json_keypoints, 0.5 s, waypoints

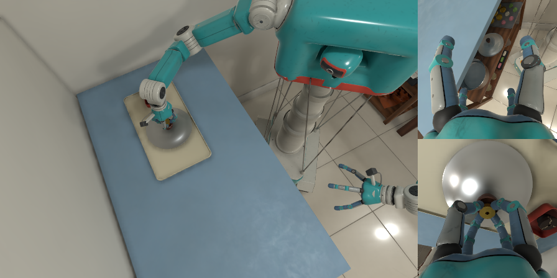R 325 -585 66, 0 0 -100, -94 -34 0, 21, tips 0 -17 123, 17 0 122, 0 17 123, -17 0 123. L 438 95 67, -14 -78 -61, -95 -7 31, 126, tips 0 73 123, 73 0 123, 0 -73 123, -73 0 123. Base. Camera 749 -242 965, -39 -16 -91, -25 97 -6
{"right": {"points": [325.7, -585.4, 185.5, 344.4, -578.2, 65.5, 306.2, -591.9, 65.6], "thumb": [0.0, -17.4, 122.7], "index": [17.4, 0.0, 122.0], "middle": [0.0, 16.6, 122.5], "ring": [-16.7, 0.0, 123.0]}, "left": {"points": [455.1, 188.5, 140.4, 368.9, 89.5, 90.1, 507.4, 99.9, 44.7], "thumb": [0.0, 72.7, 123.1], "index": [72.8, 0.0, 123.1], "middle": [0.0, -72.8, 123.1], "ring": [-72.8, 0.0, 123.1]}, "base": [0.0, 0.0, 0.000]}

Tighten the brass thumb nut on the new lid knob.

{"right": {"points": [326.2, -584.8, 186.7, 342.6, -561.5, 66.6, 308.4, -608.2, 66.8], "thumb": [0.0, -27.1, 122.9], "index": [28.2, 0.0, 122.3], "middle": [0.0, 27.0, 122.8], "ring": [-26.9, 0.0, 123.2]}, "left": {"points": [455.0, 188.2, 140.4, 368.9, 89.3, 90.1, 507.4, 99.6, 44.8]}}
